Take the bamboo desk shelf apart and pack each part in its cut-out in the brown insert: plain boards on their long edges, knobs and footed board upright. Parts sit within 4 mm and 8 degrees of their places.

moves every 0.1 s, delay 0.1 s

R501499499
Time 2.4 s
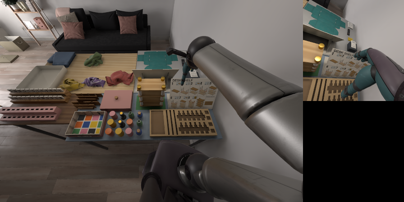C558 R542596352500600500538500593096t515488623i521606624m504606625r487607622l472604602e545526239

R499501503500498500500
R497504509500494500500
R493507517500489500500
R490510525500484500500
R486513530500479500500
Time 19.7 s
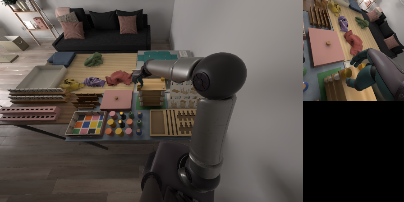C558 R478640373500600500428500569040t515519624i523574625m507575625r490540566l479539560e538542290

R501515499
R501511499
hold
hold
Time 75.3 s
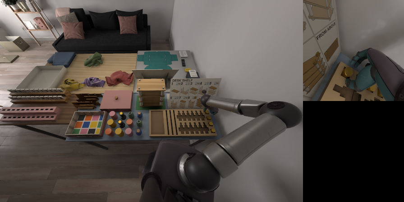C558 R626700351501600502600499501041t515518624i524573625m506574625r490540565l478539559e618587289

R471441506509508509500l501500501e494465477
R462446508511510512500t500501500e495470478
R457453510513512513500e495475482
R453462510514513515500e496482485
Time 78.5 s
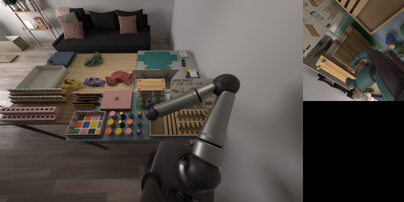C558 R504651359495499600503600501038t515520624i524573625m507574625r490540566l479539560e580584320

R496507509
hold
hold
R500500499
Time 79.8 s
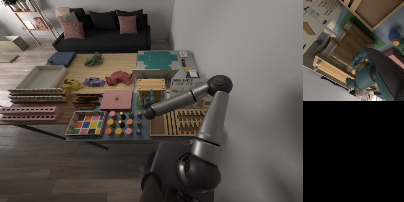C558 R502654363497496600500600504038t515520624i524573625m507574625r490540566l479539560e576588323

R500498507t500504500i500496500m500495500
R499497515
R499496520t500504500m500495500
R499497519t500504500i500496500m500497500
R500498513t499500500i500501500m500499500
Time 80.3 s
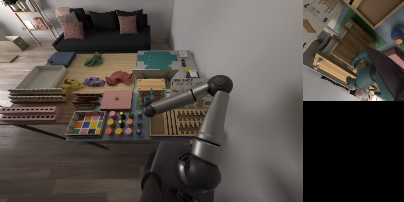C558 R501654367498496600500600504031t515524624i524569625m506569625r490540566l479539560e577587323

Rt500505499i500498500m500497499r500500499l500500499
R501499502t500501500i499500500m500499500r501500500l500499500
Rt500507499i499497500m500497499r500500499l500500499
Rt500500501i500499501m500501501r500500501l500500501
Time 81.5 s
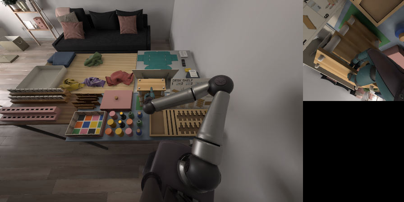C558 R501653371497496600500600504010t515534624i524559626m507558626r490540566l478539560e577587323

Rt500501499i500499499m500498499
Rt501516494i498492497m499491496r500500498l501500498
Rt503531485i497485493m498484491r500500497l501500497
Rt505540478i496479491m498479488
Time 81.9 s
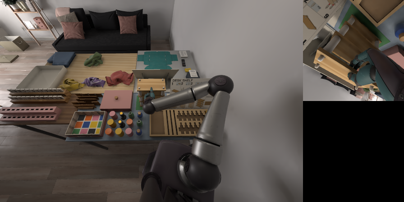C558 R501653371497496600500600504005t515536624i523557625m506557625r490540565l479539559e577587323

Rr500500497l501500497
Ri497481491r500500497
R500499499500500500500l501500498
Ri500480490r500500497l500500498
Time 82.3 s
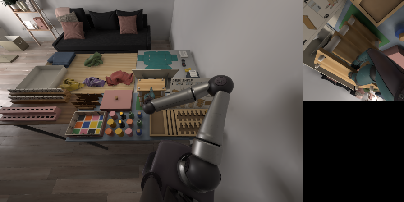C558 R501653371498496600500600504004t514537624i518556625m506556625r490540562l479539556e577587323

hold
Rr500500497l500500498
Rl501499500
R501499498
hold
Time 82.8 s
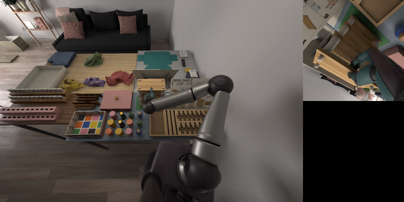C558 R501653371497496600500600504004t516537624i523556625m507556625r490540558l479539554e577587323

hold
hold
Rm498481489
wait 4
R501495499
R501490499
R501485499
R500481498
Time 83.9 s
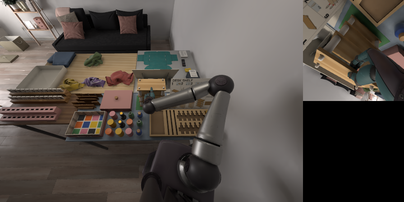C558 R501652371497496600500600504004t516537624i523556625m506556625r490540558l479538554e577587323

R500471498
R501461496500500499500
R505449489499498498500
R509441480497497496500
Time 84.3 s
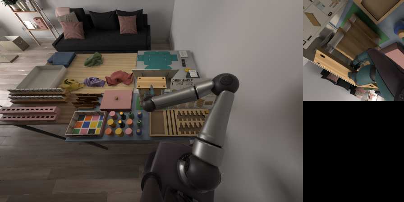C558 R501645370497497600500600503004t516537624i523556625m506556625r490540558l479538554e579582320

R514441466495494494500
R518446454492492491500e531461456
R522457447490490489500
R525468446488488487500
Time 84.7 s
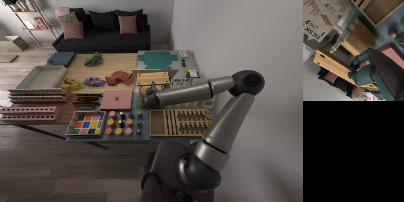C558 R505627362492502600506600498004t516537624i523556625m506556625r490540558l479538554e586568309

R524481452487487485500
R523491461486486484500
R520499470486486484500
R518505478485485484500
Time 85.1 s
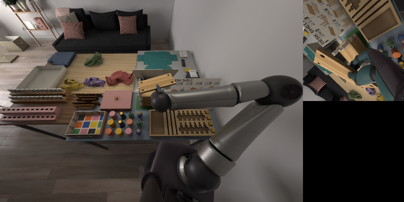C558 R507618347481518596522597486004t516537624i523556625m506556625r490540558l479538554e592561296

R516510483485485484500
R515513488485485484500e513512498
R515515490485486484500
R514516492485486484500
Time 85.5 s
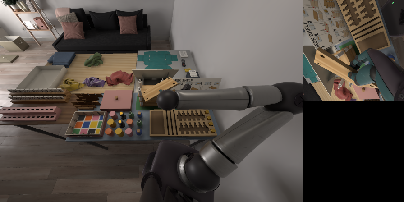C558 R517623341470538587542588476004t516537624i523556625m506556625r490540558l479538554e603565292

R514517492486486484500
R513517492486486484500
R513518492485486485500
R513518493485486484500
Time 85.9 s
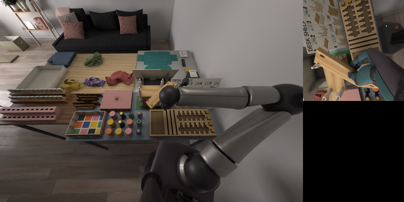C558 R521629338466557575561574471004t516537624i523556625m506556625r490540558l479538554e604568293

R513518493485486484500
R512517494485486484500
R512517493485486484500e493505512
R512518493485485484500
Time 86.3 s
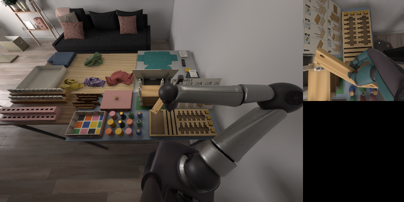C558 R525636336467574558577557471004t516537624i523556625m506556625r490540558l479538554e603569295

R512518493485485484500
R512518493485485484500
R511518493486486484500e482491509
R511519494486486484500e479488509
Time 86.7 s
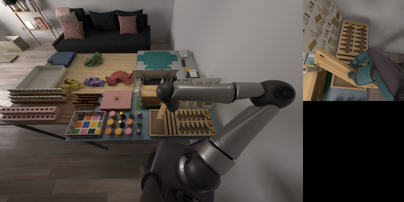C558 R529643333473588539590537477004t516537624i523556625m506556625r490540558l479538554e600570300

R511522494486486484500e478492512
R511527494485486484500e475493514
R511537494485486485500e472498519
R511547494486487485500
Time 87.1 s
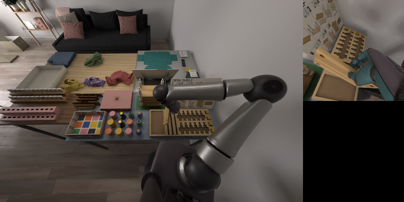C558 R532649331484596524597520486004t516537624i523555625m506556625r490540558l479538554e593568303

R509555494489489488500
R507559495492492491500
R504552496495495494500
R503541496
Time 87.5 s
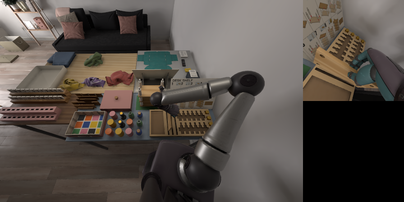C558 R536667329497600507600503499004t516537624i523555625m506556625r490540558l479538554e585572312

R501525497
R501512498
hold
hold
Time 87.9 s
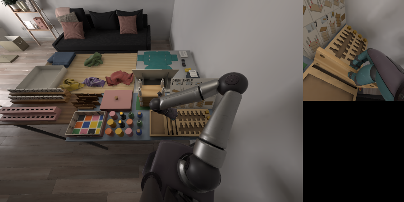C558 R537678328500600504600500501004t516537624i523555625m506556625r490540558l479538554e582579317

hold
hold
R500504498500499502500e506505500
R500507497499499504500
R501507497499499504500
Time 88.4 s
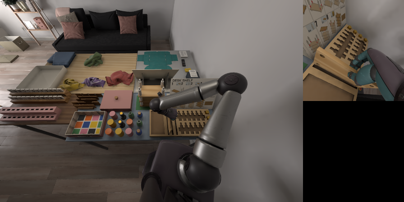C558 R537679328500600504600500501004t516537624i523555625m506556625r490540558l479538554e582579317

hold
hold
hold
hold
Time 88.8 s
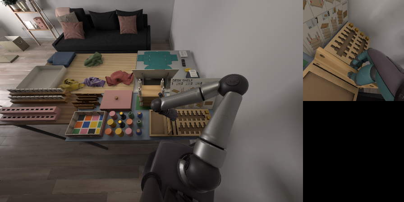C558 R536680328497600503600503502004t516537624i523555625m506556625r490540558l479538554e584581317

R500499499
R500500499501500501500
R500501499
R500503499
R501505498
R501505497
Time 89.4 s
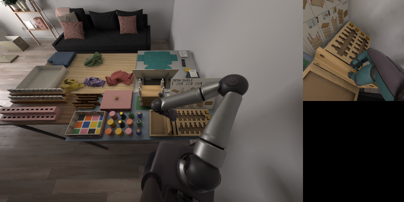C558 R536681328496600504600504502004t516537624i523555625m506556625r490540558l479538554e584581317

R501505495
R501505495
R500505496
R500506497
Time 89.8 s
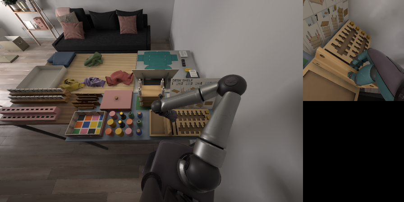C558 R536683327496600504600504502004t516537624i523555625m506556625r490540558l479538554e584582318

R500506498
R501507500499501500500
R501507501
R501507501498500500500
